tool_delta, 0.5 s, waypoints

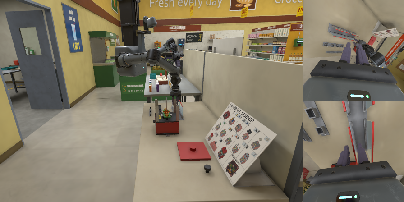R 196 506 1426, -1 100 0, 100 1 0, 26. L 261 214 1700, 15 82 -55, 22 -57 -79, 20. Base. Camera 631, -1 32 95, 100 3 0

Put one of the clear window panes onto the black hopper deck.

R500500511499500500500 L500500500 B500500500
